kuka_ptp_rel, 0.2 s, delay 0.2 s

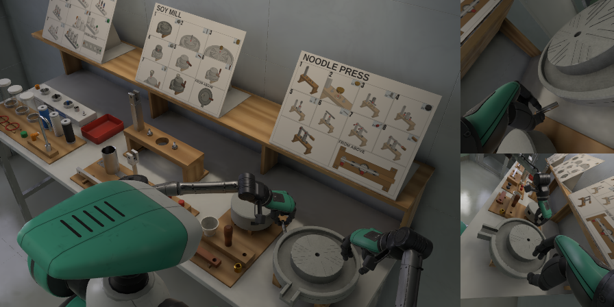R joints 86 65 -61 85 113 -79 -50, 547 -290 175, 2 5 -100, 35 94 6, 36, tips 15 21 125, 23 72 126, 6 73 125, -10 40 66, -21 39 59. L joints 81 24 -73 83 54 -55 14, 638 -18 64, 18 2 -98, -72 68 -11, 1, tips 15 -35 124, 16 -57 126, 6 -45 63, -10 -42 56, -21 -41 51. Torso joints 197. Base. Camera -216 -482 1120, 61 48 -63, 63 -78 0

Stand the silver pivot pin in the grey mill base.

R: PTP_REL {A1 -0.01, A2 -0.02, A3 -0.01, A4 -0.07, A5 0.01, A6 -0.01, A7 -0.05}
R: GRIP(35.8)
L: PTP_REL {A1 1.30, A2 1.39, A3 -0.16, A4 4.24, A5 -2.56, A6 -0.88, A7 -0.73}
L: GRIP(0.0)
